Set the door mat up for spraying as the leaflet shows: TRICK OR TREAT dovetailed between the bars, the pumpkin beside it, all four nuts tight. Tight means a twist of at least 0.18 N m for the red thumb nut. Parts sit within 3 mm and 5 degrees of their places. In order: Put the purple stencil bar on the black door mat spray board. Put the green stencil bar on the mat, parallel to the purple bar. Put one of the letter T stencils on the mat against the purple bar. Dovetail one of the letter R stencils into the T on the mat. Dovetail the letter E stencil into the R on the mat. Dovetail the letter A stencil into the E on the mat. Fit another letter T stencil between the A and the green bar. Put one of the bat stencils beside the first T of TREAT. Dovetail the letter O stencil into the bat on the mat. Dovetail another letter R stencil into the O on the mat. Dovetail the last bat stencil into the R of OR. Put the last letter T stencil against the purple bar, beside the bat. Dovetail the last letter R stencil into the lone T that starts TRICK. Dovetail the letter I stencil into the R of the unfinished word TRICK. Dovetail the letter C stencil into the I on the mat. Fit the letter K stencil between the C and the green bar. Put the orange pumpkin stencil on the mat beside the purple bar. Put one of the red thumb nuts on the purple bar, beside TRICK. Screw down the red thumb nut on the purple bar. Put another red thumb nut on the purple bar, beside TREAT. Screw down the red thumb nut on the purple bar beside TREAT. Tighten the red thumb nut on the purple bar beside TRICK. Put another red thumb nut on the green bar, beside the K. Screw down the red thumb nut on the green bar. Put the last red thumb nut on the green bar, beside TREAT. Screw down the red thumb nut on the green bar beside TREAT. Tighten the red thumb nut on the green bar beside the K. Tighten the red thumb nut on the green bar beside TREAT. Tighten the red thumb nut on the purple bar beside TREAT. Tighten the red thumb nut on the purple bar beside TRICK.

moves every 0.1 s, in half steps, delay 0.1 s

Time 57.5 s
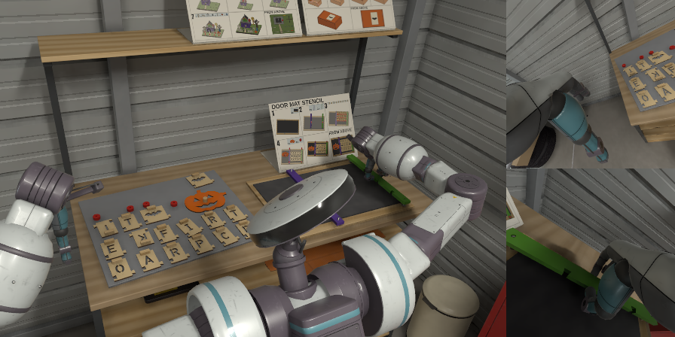C532 R643747639503600501591497540013t525535633i527581635m509556578e670686525 L389677447500600500566500425119t521514652i530370654m506370654e379700347

R500512500
R500512500
R500510500
hold
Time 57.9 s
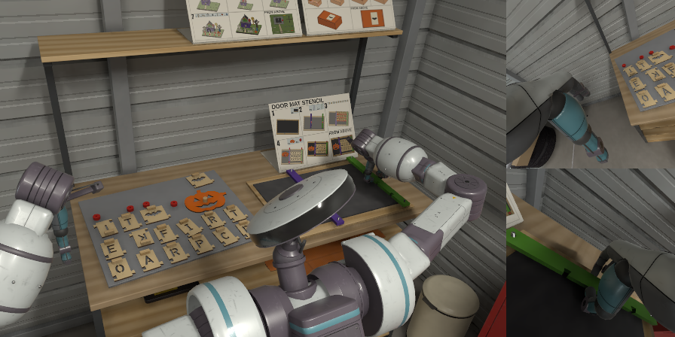C532 R643749639503600501591497540013t525535633i527581635m509556578e670687525 L389677447500600500566500425119t521514652i530370654m506370654e379700347

hold
Rt502515494i502485493
Rt501507497i501492497
Rt500499500i500499500
Ri500501500
Rt500499500
Ri500501500
Rt500498500i500501500
Rt500495501i500504499
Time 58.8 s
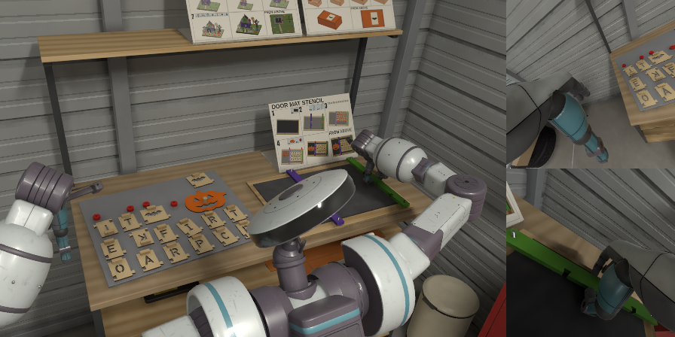C532 R643750639503600501591497540016t525533633i526583636m509556578e670687525 L389677447500600500566500425119t521514652i530370654m506370654e379700347

hold
Rt500498500i500503500m500499502
Rt500500499
R500500500
